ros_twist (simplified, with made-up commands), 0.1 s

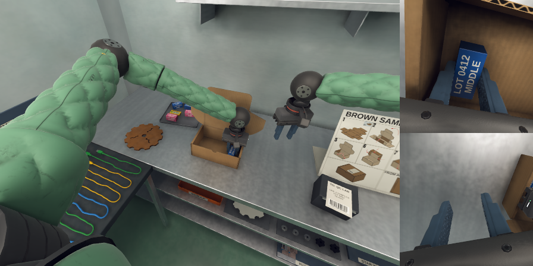R 683 -127 205, 0 0 -100, -38 93 0, 40. L 701 51 28, 0 0 -100, 5 100 0, 30. Base. Camera 143 26 655, 69 24 -69, 33 -95 0

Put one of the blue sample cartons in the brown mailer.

right_twist: {linear: {x: 0.000, y: 0.000, z: 0.000}, angular: {x: 0.00, y: 0.00, z: 0.00}}
right_gripper: {position: 0.040}
left_twist: {linear: {x: 0.000, y: 0.000, z: 0.000}, angular: {x: 0.00, y: 0.00, z: 0.00}}
left_gripper: {position: 0.037}
cmd_vel: {linear: {x: 0.000, y: 0.000}, angular: {z: 0.00}}
